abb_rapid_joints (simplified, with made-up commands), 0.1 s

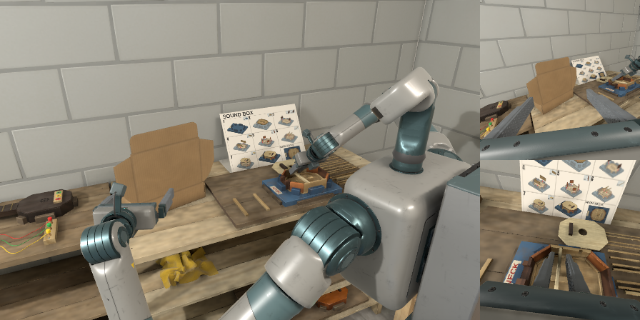R joints 110 47 -122 132 -136 79 109, 628 -270 94, 68 -17 -71, -24 -97 0, 28. L joints 13 45 44 124 -82 81 -14, 511 434 288, 77 -61 -17, -62 -79 3, 128. Torso joints 614. Base. Camera -262 704 737, 72 -55 -41, -61 -79 -2
T_ROB_R: MoveAbsJ [110.3,46.7,-121.6,132.0,-136.2,78.7,109.3], v10, fine, tool0;
T_ROB_R: g_MoveTo 27.6;
T_ROB_L: MoveAbsJ [12.7,45.1,43.9,123.7,-82.1,81.3,-14.2], v10, fine, tool0;
T_ROB_L: g_MoveTo 128.0;
Set_torso [614.0];
Set_base [0.0,0.0,0.0];

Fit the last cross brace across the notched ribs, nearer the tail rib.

T_ROB_R: MoveAbsJ [111.3,46.8,-121.1,132.2,-134.8,78.9,108.8], v40, fine, tool0;
